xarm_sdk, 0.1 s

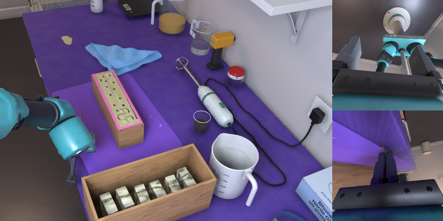R 653 -21 23, 29 50 -81, -87 49 -1, 2. L 488 212 506, 0 0 -100, -13 -99 0, 94. Camera 377 -672 827, 50 53 -69, 77 -63 7
right.set_servo_cartesian([653.1, -21.0, 23.3, -179.4, 35.6, -118.9])
right.set_gripper_position(17)
left.set_servo_cartesian([488.3, 211.6, 505.8, 179.9, 0.0, -7.3])
left.set_gripper_position(850)

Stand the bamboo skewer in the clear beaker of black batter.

right.set_servo_cartesian([652.1, -24.0, 34.3, -179.4, 35.6, -119.0])
right.set_gripper_position(3)
left.set_servo_cartesian([488.2, 211.6, 505.8, 179.9, 0.0, -7.3])
